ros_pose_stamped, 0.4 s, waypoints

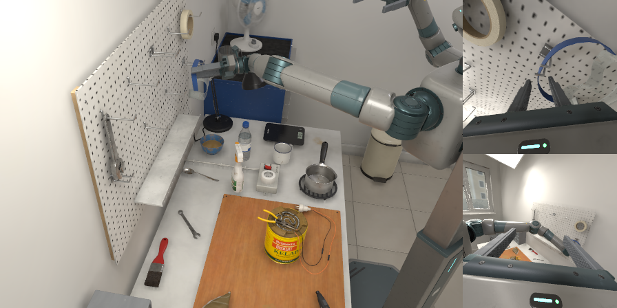R 527 -89 1553, -2 100 -7, 100 2 -3, 128. L 866 496 1269, 36 93 -9, 54 -29 -79, 46. Camera -439 1258 2052, 63 -47 -62, -57 -82 3
right_pose: {position: {x: 0.5266, y: -0.0895, z: 1.5531}, orientation: {x: -0.519, y: -0.516, z: -0.470, w: 0.494}}
right_gripper: {position: 0.1280}
left_pose: {position: {x: 0.8659, y: 0.4964, z: 1.2685}, orientation: {x: -0.733, y: -0.102, z: -0.329, w: 0.587}}
left_gripper: {position: 0.0462}

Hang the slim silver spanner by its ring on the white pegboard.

right_pose: {position: {x: 0.5258, y: -0.0896, z: 1.5534}, orientation: {x: -0.518, y: -0.516, z: -0.471, w: 0.493}}
left_pose: {position: {x: 0.8502, y: 0.4793, z: 1.2715}, orientation: {x: -0.731, y: -0.104, z: -0.331, w: 0.587}}
